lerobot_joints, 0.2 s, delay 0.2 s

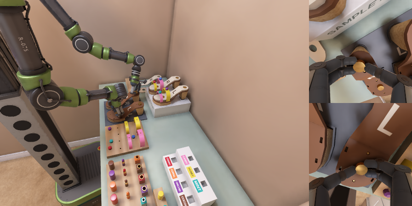R joints -18 -11 83 41 -77 78, 325 -70 837, 0 0 -100, 31 -95 0, 14, tips 0 -16 127, 12 15 130, -12 15 130. L joints -17 22 53 34 -95 58, 503 26 892, 2 1 -100, -73 -69 -1, 14, tips 0 16 127, 12 -16 129, -12 -16 129. Torso joints 835. Base. Camera 188 -795 1539, 39 66 -64, 88 -47 5
{"right_j1.pos": -17.6, "right_j2.pos": -11.0, "right_j3.pos": 82.9, "right_j4.pos": 41.1, "right_j5.pos": -76.5, "right_j6.pos": 77.8, "right_grip.pos": 11, "right_thumb_x.pos": 0.0, "right_thumb_y.pos": -16.4, "right_thumb_z.pos": 127.5, "right_index_x.pos": 11.5, "right_index_y.pos": 15.4, "right_index_z.pos": 129.8, "right_middle_x.pos": -11.5, "right_middle_y.pos": 14.7, "right_middle_z.pos": 129.5, "left_j1.pos": -17.4, "left_j2.pos": 21.6, "left_j3.pos": 53.1, "left_j4.pos": 33.8, "left_j5.pos": -95.0, "left_j6.pos": 57.5, "left_grip.pos": 11, "left_thumb_x.pos": 0.0, "left_thumb_y.pos": 15.6, "left_thumb_z.pos": 126.5, "left_index_x.pos": 11.5, "left_index_y.pos": -15.7, "left_index_z.pos": 129.2, "left_middle_x.pos": -11.5, "left_middle_y.pos": -15.8, "left_middle_z.pos": 129.1, "t1.pos": 834.5, "forward.pos": 0.0, "left.pos": 0.0, "turn_left.pos": 0.0}

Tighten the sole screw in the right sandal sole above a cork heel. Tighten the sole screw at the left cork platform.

{"right_j1.pos": -24.3, "right_j2.pos": -18.6, "right_j3.pos": 89.2, "right_j4.pos": 31.3, "right_j5.pos": -39.3, "right_j6.pos": 129.8, "right_grip.pos": 0, "right_thumb_x.pos": 0.0, "right_thumb_y.pos": -4.5, "right_thumb_z.pos": 120.7, "right_index_x.pos": 11.5, "right_index_y.pos": 5.6, "right_index_z.pos": 125.0, "right_middle_x.pos": -11.5, "right_middle_y.pos": 5.9, "right_middle_z.pos": 124.8, "left_j1.pos": -22.7, "left_j2.pos": 31.8, "left_j3.pos": 36.2, "left_j4.pos": 8.9, "left_j5.pos": -107.1, "left_j6.pos": 13.1, "left_grip.pos": 0, "left_thumb_x.pos": 0.0, "left_thumb_y.pos": 5.7, "left_thumb_z.pos": 121.6, "left_index_x.pos": 11.5, "left_index_y.pos": -7.2, "left_index_z.pos": 125.2, "left_middle_x.pos": -11.5, "left_middle_y.pos": -6.6, "left_middle_z.pos": 125.0, "t1.pos": 834.5, "forward.pos": 0.1, "left.pos": 0.0, "turn_left.pos": 0.0}
